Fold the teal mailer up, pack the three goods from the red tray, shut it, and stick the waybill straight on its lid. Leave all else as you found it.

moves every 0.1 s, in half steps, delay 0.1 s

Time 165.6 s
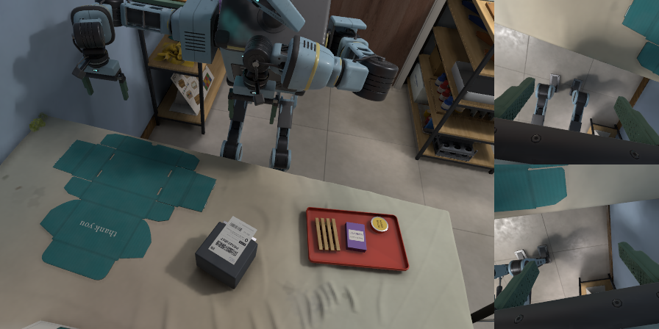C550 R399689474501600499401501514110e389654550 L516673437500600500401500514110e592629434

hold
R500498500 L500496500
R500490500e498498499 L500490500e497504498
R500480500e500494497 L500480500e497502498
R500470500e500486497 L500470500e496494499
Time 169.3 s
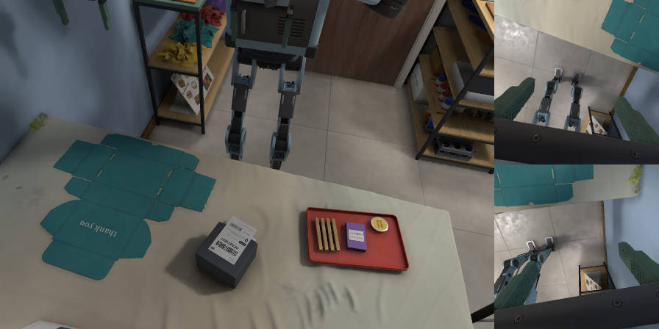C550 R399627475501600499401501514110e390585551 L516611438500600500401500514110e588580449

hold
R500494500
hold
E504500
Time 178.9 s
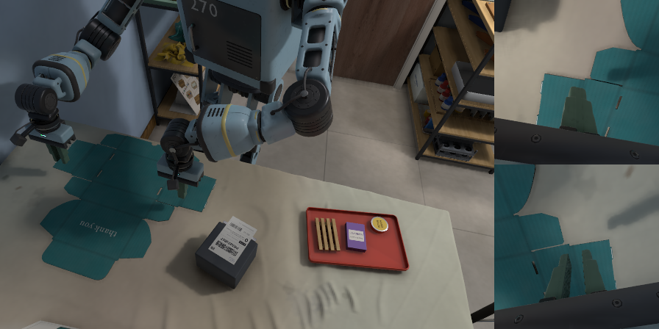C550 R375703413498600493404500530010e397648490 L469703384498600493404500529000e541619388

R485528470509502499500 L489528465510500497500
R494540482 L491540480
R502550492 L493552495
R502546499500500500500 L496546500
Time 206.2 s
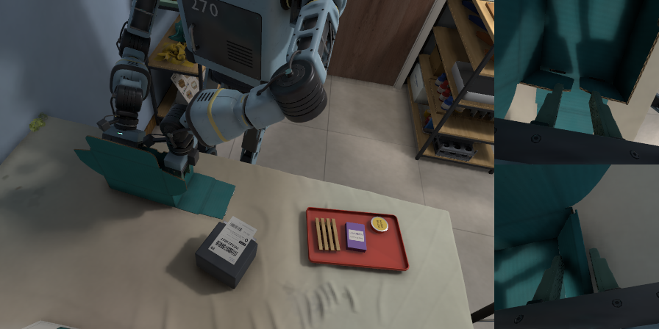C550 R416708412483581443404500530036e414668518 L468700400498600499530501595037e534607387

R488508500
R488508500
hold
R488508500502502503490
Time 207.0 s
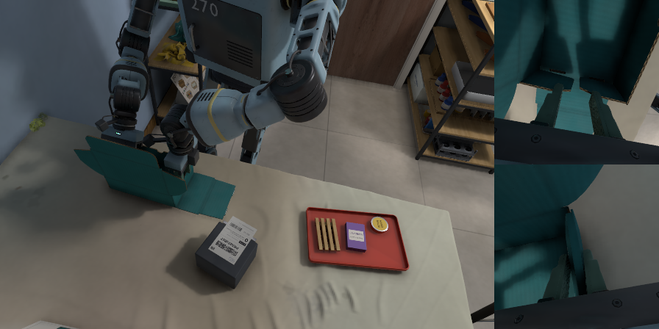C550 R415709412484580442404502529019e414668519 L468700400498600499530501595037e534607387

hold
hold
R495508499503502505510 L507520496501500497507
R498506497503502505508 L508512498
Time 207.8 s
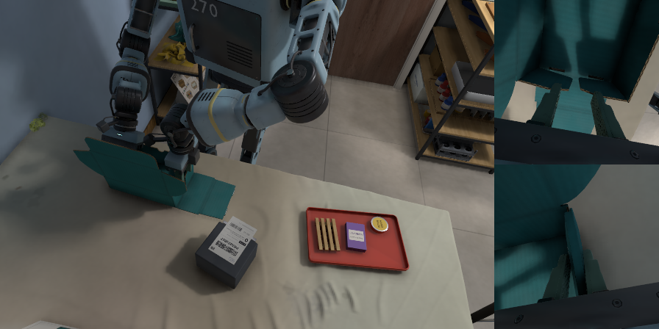C550 R415709412483581443405500530019e414669518 L469700401499600500530500596042e535606386

R493496500501500502491
R494498501
R496498500501500502495
hold
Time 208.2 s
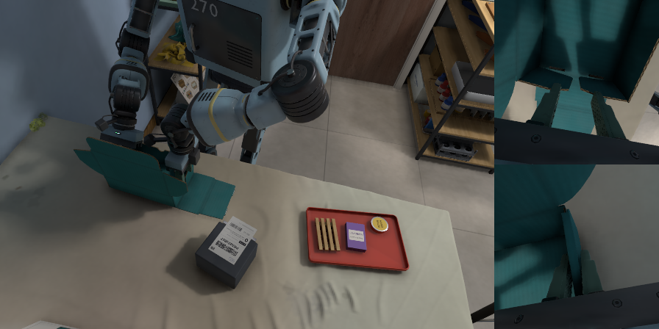C550 R415708412483581443405500530013e414668518 L469700401499600500529500596043e535606386

R496502500500500500496
hold
hold
hold
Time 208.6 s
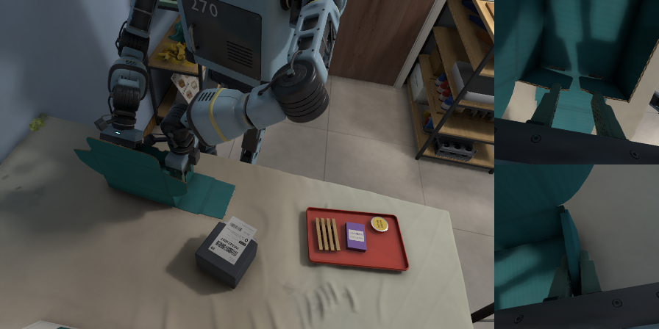C550 R415708412483581443404501530011e413668519 L469700400499600500530500596043e535606386

hold
hold
R497518495501498502500
R496534493
R499536494500498500500
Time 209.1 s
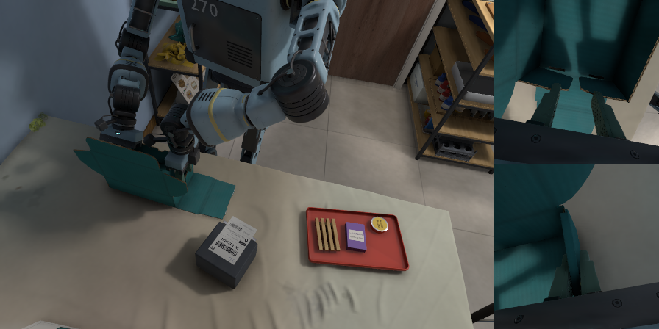C550 R414709412483581443404500529011e414668518 L469700401499600500530500596043e535606386

R499536498
R502538499
R502538499504498500500
R502538499
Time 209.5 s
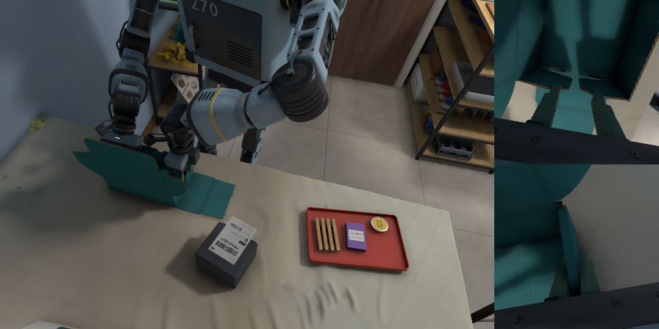C550 R414713411483580442404500529010e414668518 L469700401499600500530500596043e535606387

R502540499
hold
hold
hold
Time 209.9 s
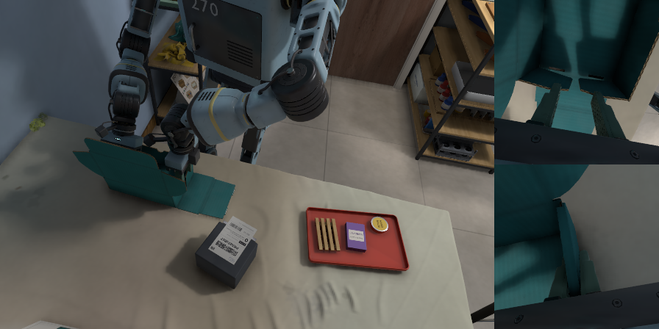C550 R414713411483581444404500529010e414668517 L469700401499600500529500596043e535606387

hold
hold
hold
hold
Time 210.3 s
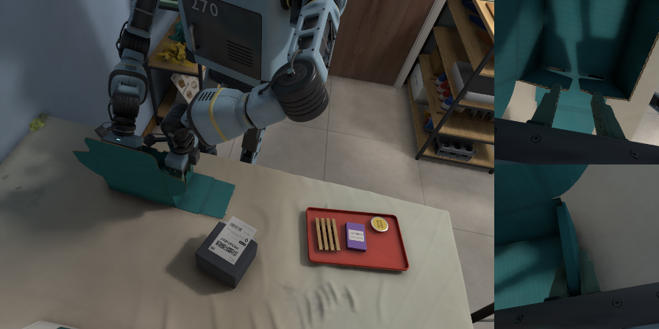C550 R414714411484582444404500529010e414668517 L469700401499600500529500596042e535607387

hold
hold
hold
hold
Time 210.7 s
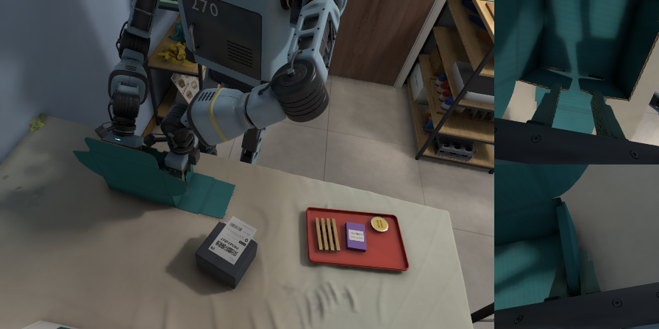C550 R414714411484582445404500529010e414668517 L469700401499600500529500596042e535607387

hold
R501536497497500502505 L503492494497494499482
R501538497497500502509 L510470489494486501475
R501540497 L525468483485468506500
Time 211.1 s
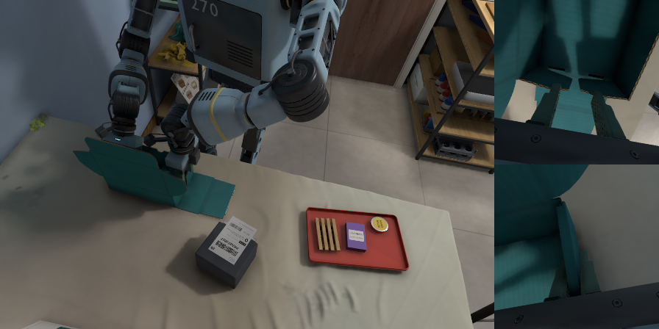C550 R414714411483582445404500529015e414668517 L470699401499600500528500596044e535606386

R501538497496500500497 L542484480478450510484
R499528498 L552502481479440512500e551496491
R499518498495502503496 L553510480485436514497e553508495
R498510497 L558516480494432513500e560518500
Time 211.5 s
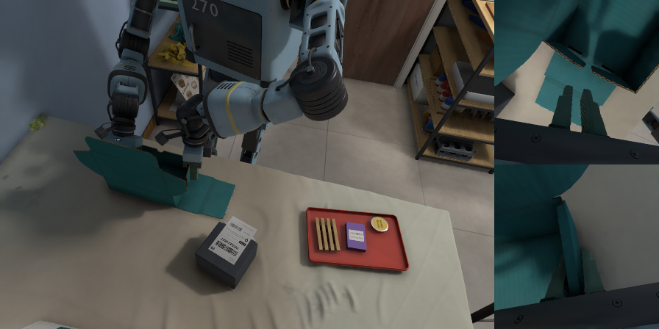C550 R414714412485583446404501528016e414668517 L478695397495599485495515599013e544603384

R500504496 L559522482501432513500e565524504
L559528482503430512500e567528507
L559530482505430513497e566528510
L561530481505430513500e568526513
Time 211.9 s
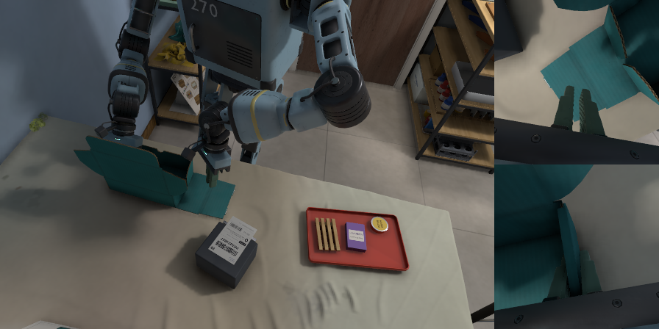C550 R414713411483582445404500529012e414668517 L490699393494598479446514583010e558608384

L562530483505432513495e567524516
L560530484505432513500e564522518
R501510502 L555532484507436512500e555520519
L532544491517458502500e518518510
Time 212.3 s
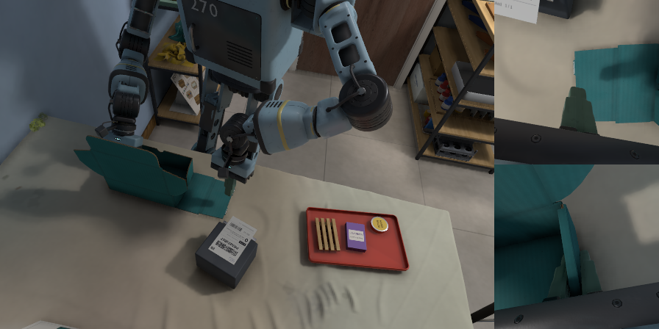C550 R414713411483581444404500529012e414668518 L502703390494598480414505551000e572613388

L506556499528484493500e479520500
L492552502528498493500e466520497
L494540501520502495500e473516497
L498522501511502498500
